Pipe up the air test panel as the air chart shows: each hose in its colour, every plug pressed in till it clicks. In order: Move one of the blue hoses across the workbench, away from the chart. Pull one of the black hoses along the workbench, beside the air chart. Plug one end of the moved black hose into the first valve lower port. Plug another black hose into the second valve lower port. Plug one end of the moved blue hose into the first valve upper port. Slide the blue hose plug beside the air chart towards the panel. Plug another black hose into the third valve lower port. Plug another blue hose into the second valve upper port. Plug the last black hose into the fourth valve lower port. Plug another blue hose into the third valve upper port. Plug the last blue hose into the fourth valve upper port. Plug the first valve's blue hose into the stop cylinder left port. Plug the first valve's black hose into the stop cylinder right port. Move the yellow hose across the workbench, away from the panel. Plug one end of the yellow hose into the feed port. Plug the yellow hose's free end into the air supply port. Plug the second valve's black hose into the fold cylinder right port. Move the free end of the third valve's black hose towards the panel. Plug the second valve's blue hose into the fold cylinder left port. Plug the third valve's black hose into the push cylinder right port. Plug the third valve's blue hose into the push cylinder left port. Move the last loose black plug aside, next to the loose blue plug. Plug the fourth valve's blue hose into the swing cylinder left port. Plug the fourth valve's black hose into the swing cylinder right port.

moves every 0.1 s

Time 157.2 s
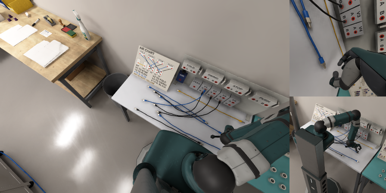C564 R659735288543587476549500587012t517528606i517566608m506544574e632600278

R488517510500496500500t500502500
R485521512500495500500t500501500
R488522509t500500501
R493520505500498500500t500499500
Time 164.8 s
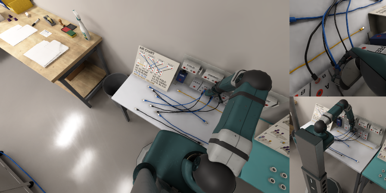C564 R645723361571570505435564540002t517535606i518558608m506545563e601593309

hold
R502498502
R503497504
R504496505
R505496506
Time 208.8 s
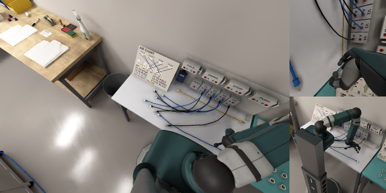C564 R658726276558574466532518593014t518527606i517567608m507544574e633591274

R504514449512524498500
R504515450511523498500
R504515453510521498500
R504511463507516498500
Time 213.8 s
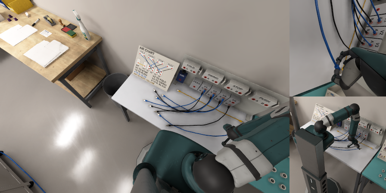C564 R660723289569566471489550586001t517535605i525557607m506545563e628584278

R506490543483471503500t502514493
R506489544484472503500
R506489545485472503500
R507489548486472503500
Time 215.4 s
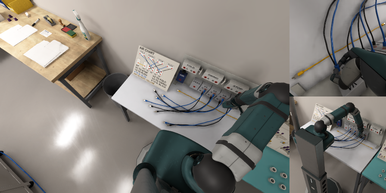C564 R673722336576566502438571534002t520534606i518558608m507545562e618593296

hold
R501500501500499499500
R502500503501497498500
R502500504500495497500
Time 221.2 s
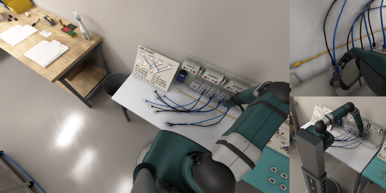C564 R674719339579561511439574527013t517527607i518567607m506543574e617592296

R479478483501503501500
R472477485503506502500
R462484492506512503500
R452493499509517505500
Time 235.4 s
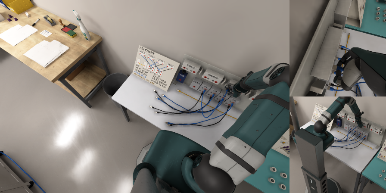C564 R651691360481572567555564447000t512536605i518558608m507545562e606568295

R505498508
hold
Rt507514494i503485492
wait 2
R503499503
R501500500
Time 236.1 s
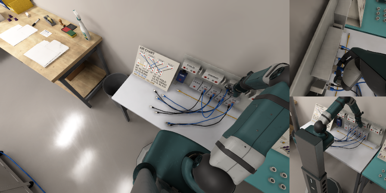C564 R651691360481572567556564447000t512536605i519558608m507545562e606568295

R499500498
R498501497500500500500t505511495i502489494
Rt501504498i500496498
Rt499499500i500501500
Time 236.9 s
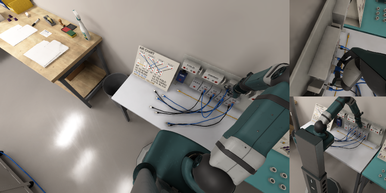C564 R650691358481572567556564447010t512530606i518564608m507544564e605567294

Rt504498500i499503500m500500507
Rt503500500m499500506
R499499497m499500505
R497496493t501500500m500500504
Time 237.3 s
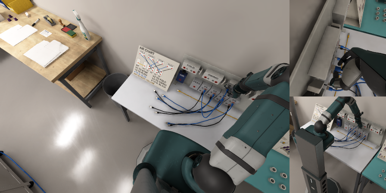C564 R650691358481572567556564447013t516527606i517567608m506544572e605567294

R494489486500501500500m500500502
R490482481
R485477479501499499500
R478476482501496498500
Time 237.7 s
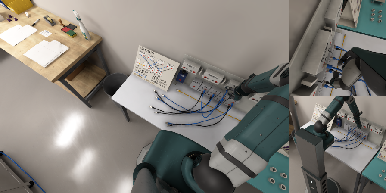C564 R646684351482572567556564447013t517527606i517567608m506544574e602558289

R465483491502489495500
R452492501504482492500
R445499508505477490500
R442503512505475489500
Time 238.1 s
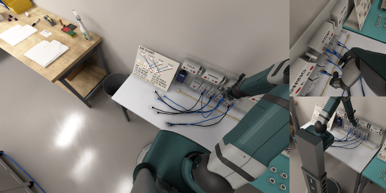C564 R628680349474570566573559465013t517527606i517567608m506544574e593550287

R441506513506475489500
R441509513506475489500
R443516512506476489500
R446525512507477489500
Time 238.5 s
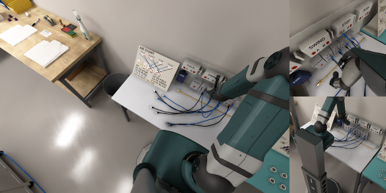C564 R605684354463571560588547499013t517527606i517567608m506544574e585552294

R449533512507478490500
R452538512506480491500
R453541511506480491500
R452542511507480491500
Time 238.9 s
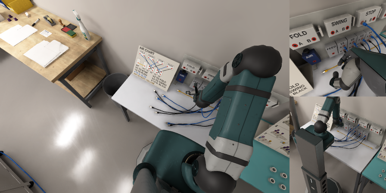C564 R584699358456572554590532531013t517527606i517567608m506544574e579566308

R453541511507481491500
R453541510507481491500
R452541510508481491500
R452540510507482492500
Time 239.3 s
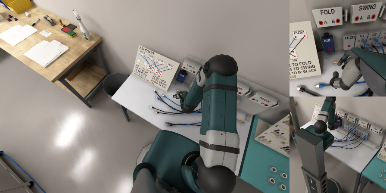C564 R565716362452573548581516557013t517527606i517567608m506544574e568587320

R455538510506484494500
R459534509505487495500
R462532508505488496500
R466528507504490497500
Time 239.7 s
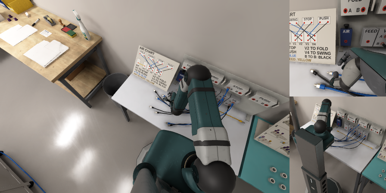C564 R547730366448574543568504573013t517527606i517567608m506544574e557604323

R474521505503492498500
R483513503502495498500
R492507501
hold
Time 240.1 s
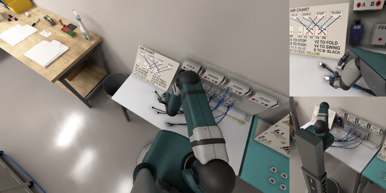C564 R540737367447574541561500579013t517527606i517567608m506544574e552612324

R499500500500500500500
hold
R500500500
hold
R499501504
R494504510500499500500
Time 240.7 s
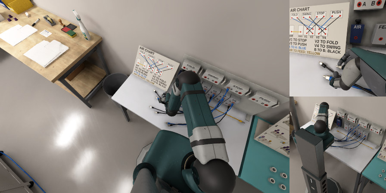C564 R539737368447574541561500579013t517527606i517567608m506544574e551612324

R489507519500498500500
R485510527500497500500
R483512530500497500500
R483512528500497500500
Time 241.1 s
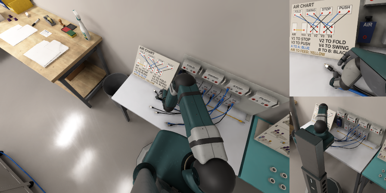C564 R533741378445574539558500581013t517527606i517567608m506544574e548617323

R487513522500498500500
R493514514
R497514506
R500512502
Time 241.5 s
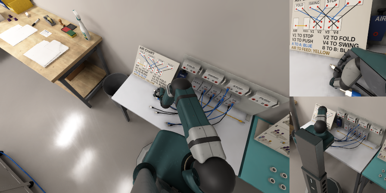C564 R529747384444574538557500582013t517527606i517567608m506544574e546624322

R501508501
hold
Rt500505500i500496500
R500503499i500496501
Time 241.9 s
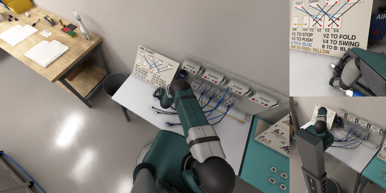C564 R529748385444574538557500582012t518528606i518566607m506544574e546626322

Ri500496501
R500502498i500496501
Rt499502500i500496500
R499502499t499500499i500498499
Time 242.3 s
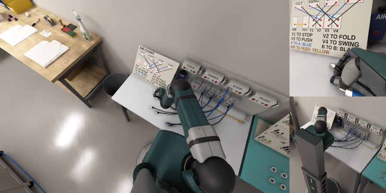C564 R529748385444574538557500582006t518532606i518562608m506544574e547625322

Rt500506497i501492497m500500498
Rt501512495i502487494m500500497
Rt502514494i503486493m500500497
R500501499t501514494m500500497
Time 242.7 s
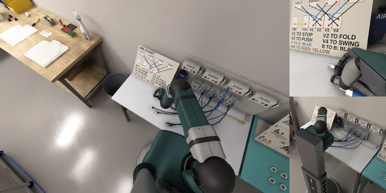C564 R529748385444574538557500582003t518533605i519558606m506544572e546626322

Rt501514494i502488494m500500497
R500501500501501501500
R500502499504503505500t501514493i499487493m500500497
R500502499506505508500
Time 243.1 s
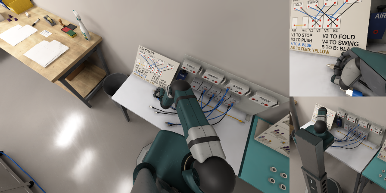C564 R529748385444573539557500582003t518534606i522558607m506545571e546627322

R500503500506505509500
R500503500505504507500t502515492i500486492m500500497
R500502499
R500499499
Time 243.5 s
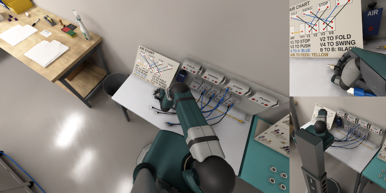C564 R529748385439563548562500578003t517534606i519558607m506546568e547631321

R501494498m501500497
R503484497
R505473497500501500500t501512495i502490495m500500497
R512466495498502500500t501509496i501492496
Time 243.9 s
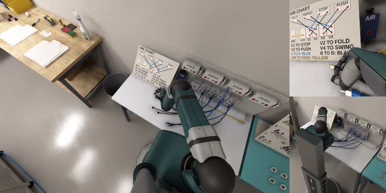C564 R531742384440563549563500578003t517534606i518558608m506546566e547624322

R521463490495504499500t502511495i502490495m500500498
R530463486492506499500t502513494i502488494m500499498
R538465482489508500500t502514493i503487493
R544467479488510501500t502515492i503486492
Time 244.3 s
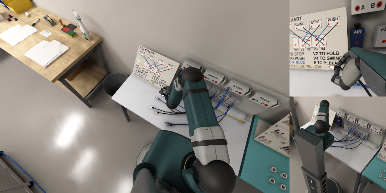C564 R543727379444568547569508572002t517534606i518558608m506546563e554603323

R548468477489513503500i503486491
R549468477492515505500
R549468477494516506500
R548467477495517507500
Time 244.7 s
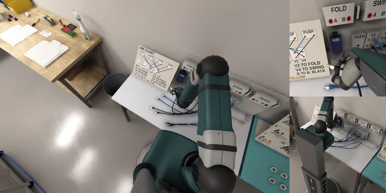C564 R562713369449570549581520555002t517534606i519558608m506545563e566585319

R548466478495517507500
R547465478495517506500
R547463478496517506500
R547462478496518507500
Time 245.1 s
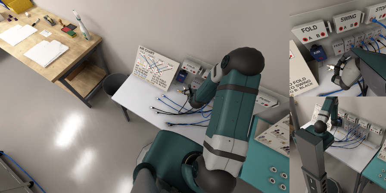C564 R582698360455569557589532532002t517534606i519558608m506545563e577568309

R550460477496519507500
R551465476496520507500
R553473476497520507500
R555483476497521508500
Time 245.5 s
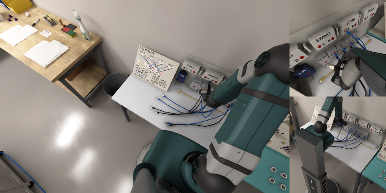C564 R602684351465567565591542505002t517534606i519558608m506545563e585553295

R557491474497523508500
R559497473497523508500
R559500472498523508500
R559502472498522507500
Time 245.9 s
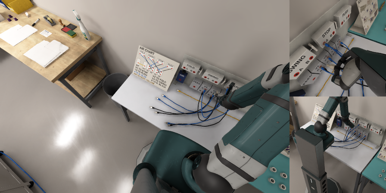C564 R625682341479566572581553475002t517534606i519558608m506545563e594550286

R559507472498520506500
R557511475499518504500
R553514479500515503500
R546514489499510502500
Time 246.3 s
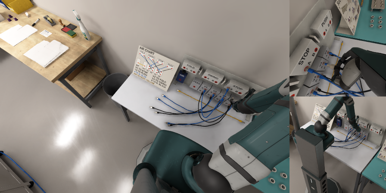C564 R648685332493566575568558455002t517534606i519558608m506545563e604554282

R537513502499505501500
R528511513
R521508518
R515505517500499500500
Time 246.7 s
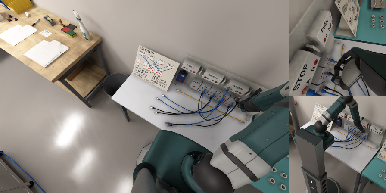C564 R660690337496567575565558452002t517534606i519558608m506545563e610562284

R510504512t503514493i502487493
R506502507t503510495i501491495m500500499
Rt502508496i501492496
Rt502507497i501494497
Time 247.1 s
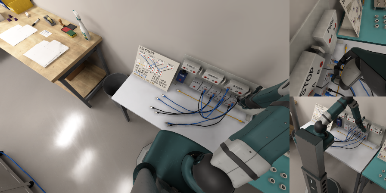C564 R663691340495567574566558452002t518534606i518558608m506545562e611564285

hold
hold
hold
hold
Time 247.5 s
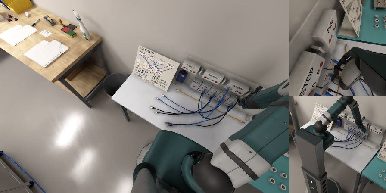C564 R663691340495567574566558452003t518534606i518558608m506545562e611564285

R501500501500499499500
R502500503500498498500
R503501504499497498500
R503501504499497498500
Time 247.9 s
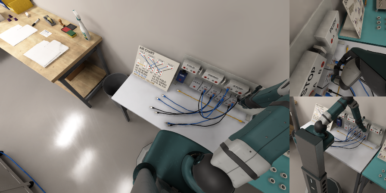C564 R664691342494567574569557454003t518534606i518558608m506545562e612565286

R502500504499497498500
R502500504499496498500
R502500504
R503500504500499499500
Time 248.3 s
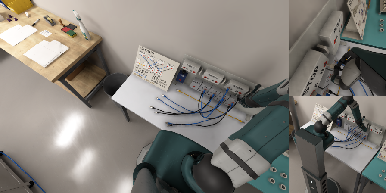C564 R665692343492568573571555457003t518534606i518558608m506545562e612566286

R503499504
R503500504
R503500504500499500500
R503500505
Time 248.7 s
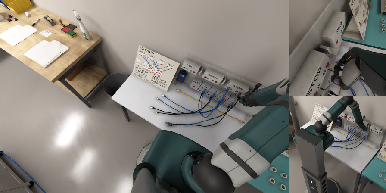C564 R666691345492568573572554457003t518534606i518558608m506545562e612567287

R503500505
R504500505t501508497i502492496
R504500504t501509496i502491495
R502500503t502511495i502489494
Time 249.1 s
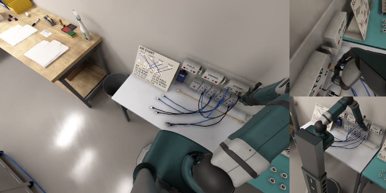C564 R667691346492568573572555457002t517534606i519558608m506545562e613568287

R500500500t502513494i502487493
hold
hold
hold
hold
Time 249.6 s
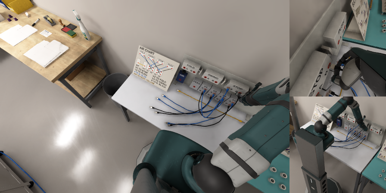C564 R667691346492568573572555457002t517534606i519557608m506545562e612567287

hold
R502499502t502514492i502487491
R502499504t503515492i503486491
R503498506
R504498508
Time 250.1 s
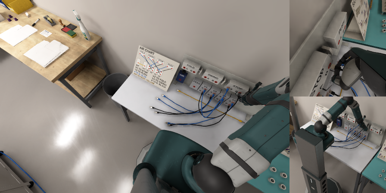C564 R667691347492568573572555457002t517534606i518558608m506545562e612568288

R505499508
R505499509500499499500
R506499509
R506499509
